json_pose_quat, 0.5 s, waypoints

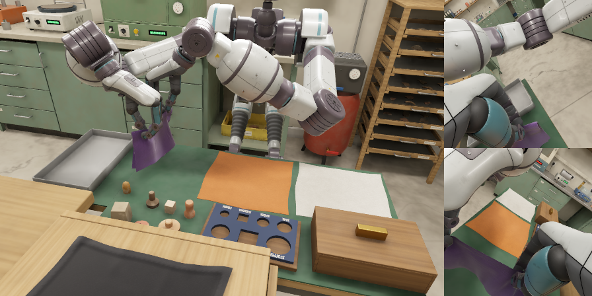R 795 -283 163, -1 -2 -100, 8 100 -2, 0, tips 22 54 151, 26 71 154, 6 62 150. L 640 -275 164, 1 1 -100, 8 100 1, 0, tips 22 -54 152, 25 -72 154, 5 -64 152. Camera 1501 22 576, -84 -11 -53, -15 99 3
{"right": {"position": [0.795, -0.283, 0.163], "rotation": [0.005, -0.042, -0.999, 0.009], "gripper": 0.000, "thumb": [0.022, 0.054, 0.151], "index": [0.026, 0.071, 0.154], "middle": [0.006, 0.062, 0.150]}, "left": {"position": [0.640, -0.275, 0.164], "rotation": [0.004, 0.042, 0.999, 0.003], "gripper": 0.000, "thumb": [0.022, -0.054, 0.152], "index": [0.025, -0.072, 0.154], "middle": [0.005, -0.064, 0.152]}}

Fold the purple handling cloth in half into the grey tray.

{"right": {"position": [0.801, -0.338, 0.171], "rotation": [0.004, -0.036, -0.999, 0.029], "thumb": [0.026, 0.083, 0.137], "index": [0.029, 0.047, 0.144], "middle": [0.006, 0.059, 0.149]}, "left": {"position": [0.644, -0.331, 0.171], "rotation": [0.002, 0.035, 0.999, -0.022], "thumb": [0.027, -0.086, 0.136], "index": [0.029, -0.047, 0.144], "middle": [0.006, -0.059, 0.149]}}
